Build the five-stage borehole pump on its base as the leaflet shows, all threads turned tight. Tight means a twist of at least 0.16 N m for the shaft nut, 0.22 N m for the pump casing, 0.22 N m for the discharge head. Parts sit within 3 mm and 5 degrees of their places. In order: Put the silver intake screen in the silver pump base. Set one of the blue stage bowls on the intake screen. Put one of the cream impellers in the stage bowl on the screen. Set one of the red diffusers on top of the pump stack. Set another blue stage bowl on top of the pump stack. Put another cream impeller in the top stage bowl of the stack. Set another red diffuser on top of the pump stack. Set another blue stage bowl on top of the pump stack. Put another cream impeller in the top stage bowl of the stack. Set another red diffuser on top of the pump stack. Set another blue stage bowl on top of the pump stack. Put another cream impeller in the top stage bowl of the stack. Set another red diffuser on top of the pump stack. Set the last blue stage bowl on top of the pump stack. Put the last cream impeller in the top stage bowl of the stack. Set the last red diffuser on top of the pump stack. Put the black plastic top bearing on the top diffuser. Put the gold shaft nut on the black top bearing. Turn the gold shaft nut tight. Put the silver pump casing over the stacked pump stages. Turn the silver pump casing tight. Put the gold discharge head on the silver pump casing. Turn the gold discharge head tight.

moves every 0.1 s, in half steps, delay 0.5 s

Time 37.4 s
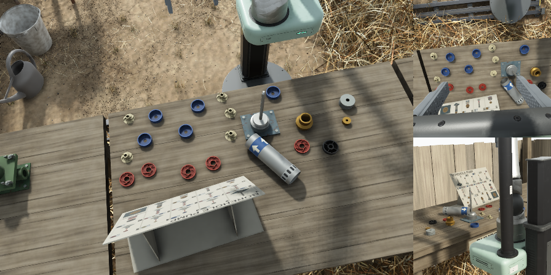C563 R477668433500600500599500515110e527637503

hold
B500496500
B500485500
B500470500
B500456500
B500447500
B500443500
B500443500
B501446500
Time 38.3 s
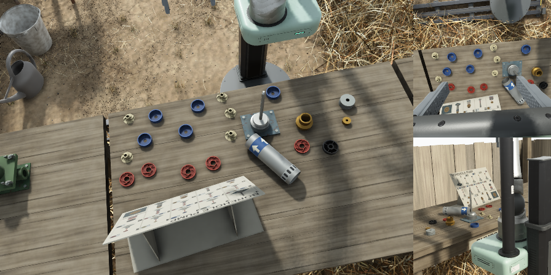C563 R471667432500600500599500515110e521637502

B501454500
B500466500
B500481500
hold
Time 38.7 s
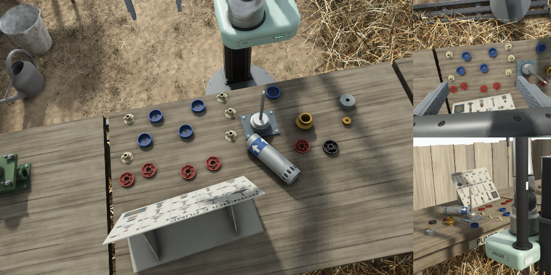C563 R447668428500600500599500515110e497637498

hold
hold
hold
hold
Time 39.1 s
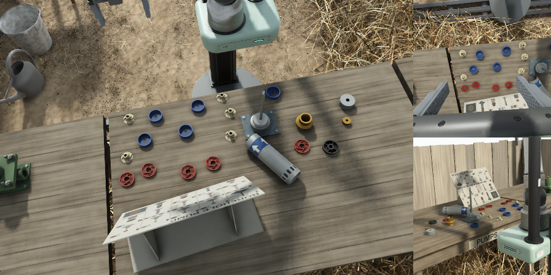C563 R431668425500600500599500515110e481637495

hold
R506508500500502500460
R517520499500508500500
R534538499503520501500
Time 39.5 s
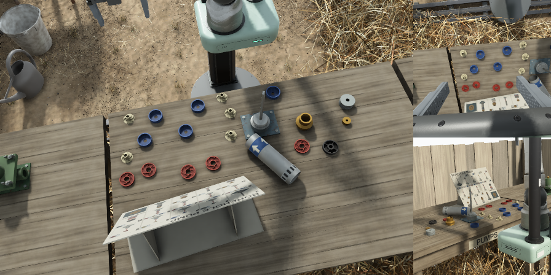C563 R432668425500600500599500515110e482637495

R547556498506534500500
R558570498508548499500
R563578500510556498500
R565578501512560497500
R567578500513564495500
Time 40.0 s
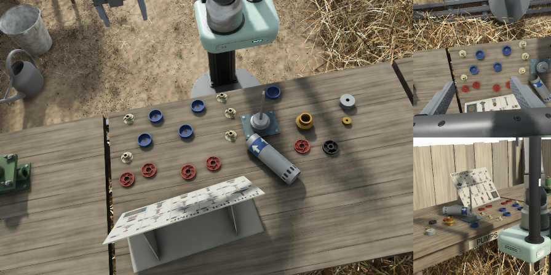C563 R434671425500600500599500511070e484636498

R569578499514564492500
R569580499515562489500
R569580499514562488500
R571578498514562486500
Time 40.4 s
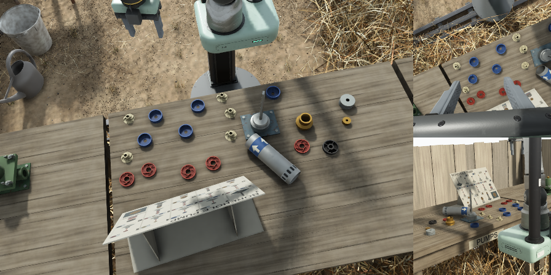C563 R447686425502600507596500474070e488634500

R572576496512560482500
R573576493511558480500
R573576493510556476500
R574574491507556475500
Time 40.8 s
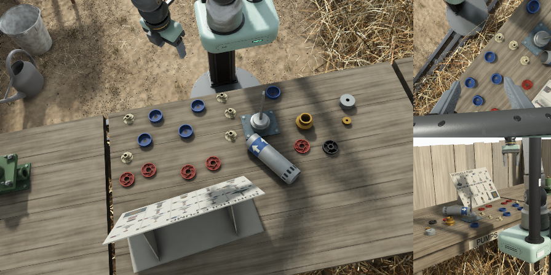C563 R462704425513598514573500432070e490635499

R574574486504554474500
R576570484502552473500
R575570482499550472500
R574568480497548471500
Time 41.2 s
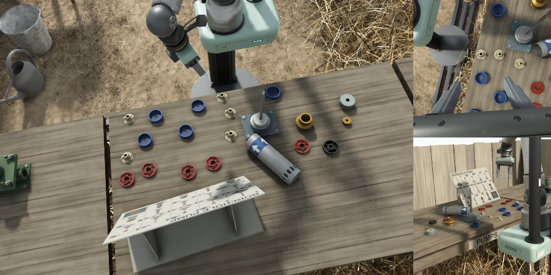C563 R478721424533593513536500407070e489636495

R568560480493542473500
R555552481493534477500
R538536486494524485500
R523522493496514491500
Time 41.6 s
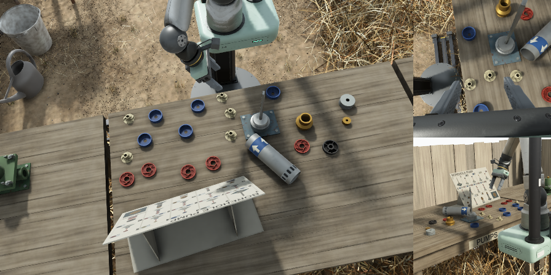C563 R495737420554584498496500400070e489637491

R512508497
R504502498497502499500
hold
hold
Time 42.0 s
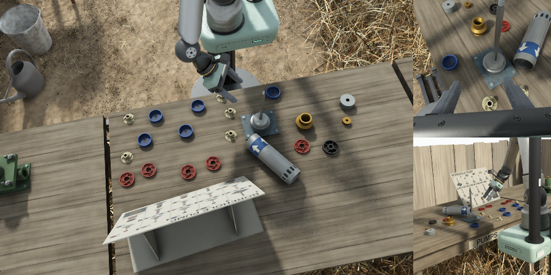C563 R509750417565573478467501406070e487639486

R510494502
R523486508
R543476515
R562468519
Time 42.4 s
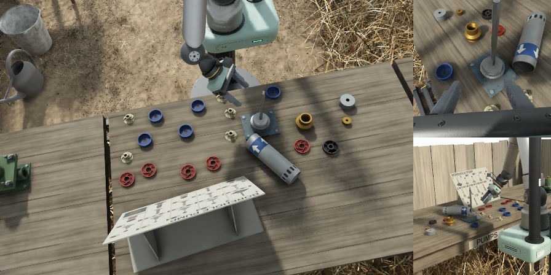C563 R511752416566571473463500407070e487639485

R582466520
R596470516
R601480508
R605492502502502499500
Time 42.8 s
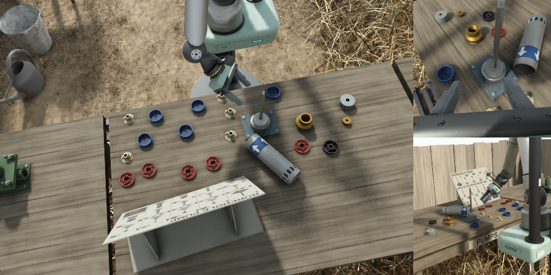C563 R514750417566571474463500407070e489637489

R604504495
R602514490
R600522486
R600526486
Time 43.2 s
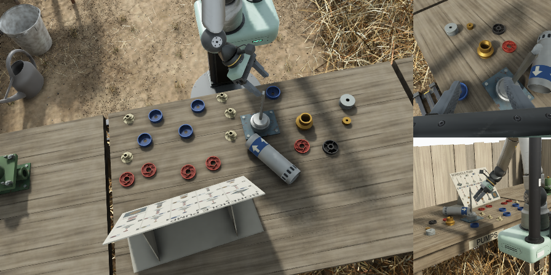C563 R533743421565571473463500407070e496635498

R599530489
R598534490
R597538494497502499500
R596542497
